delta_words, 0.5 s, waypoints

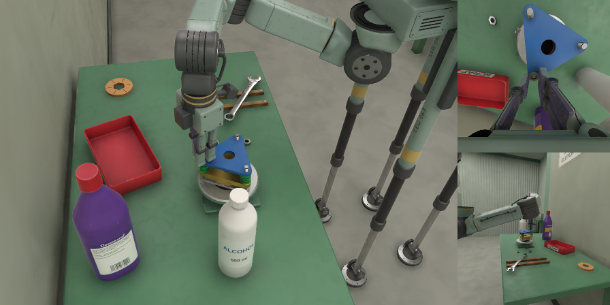R -44 673 628, 0 100 0, 61 0 -79, 17. Base. Camera 816, 1 73 68, 100 -2 0

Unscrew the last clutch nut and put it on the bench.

R right 3 up 2 near 2 ccw 36 close 5 B500500500
